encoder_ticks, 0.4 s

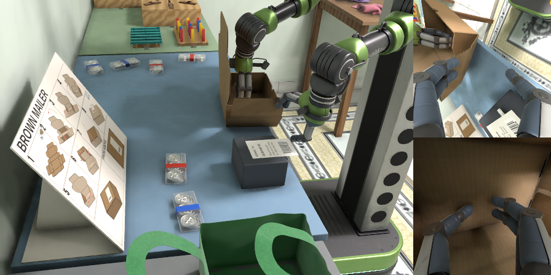R joints -34 6 74 -21 -90 -54, 437 5 827, 6 30 -95, -2 95 30, 30, tips 0 -24 145, 12 23 147, -12 23 147. L joints 31 -14 100 6 -86 -103, 363 261 887, 23 -67 -70, -21 67 -71, 78, tips 0 48 145, 12 -45 147, -12 -48 147. Torso joints 784. Base. Camera 722 1138 1416, -13 -83 -54, -99 14 2
1663,2117,2885,1813,1027,1439,30,0,-24,145,12,23,147,-12,23,147,2397,1884,3191,2112,1064,879,78,0,48,145,12,-45,147,-12,-48,147,784,0,0,2048

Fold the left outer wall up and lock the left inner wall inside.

1665,2116,2874,1821,1039,1440,36,0,-30,147,12,24,146,-12,23,146,2138,1837,3325,1967,1079,1077,79,0,48,145,12,-48,147,-12,-47,147,783,0,0,2048
